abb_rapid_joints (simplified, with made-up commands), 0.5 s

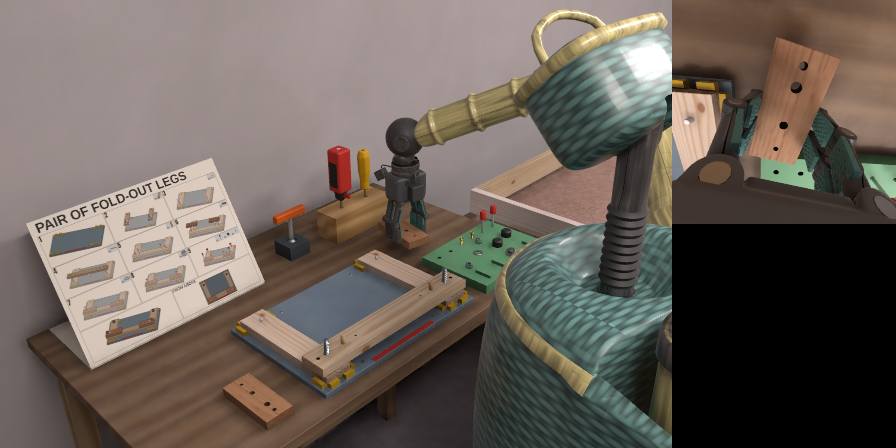R joints 122 36 45 93 116 67 41, 814 -246 56, 1 0 -100, 0 -100 0, 57. Torso joints 503. Camera -418 644 862, 77 -44 -46, -52 -85 -5
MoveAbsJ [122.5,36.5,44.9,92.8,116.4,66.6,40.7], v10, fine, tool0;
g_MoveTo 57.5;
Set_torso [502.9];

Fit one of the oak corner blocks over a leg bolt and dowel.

MoveAbsJ [125.8,35.2,51.3,105.3,114.9,68.5,22.4], v300, fine, tool0;
g_MoveTo 39.5;
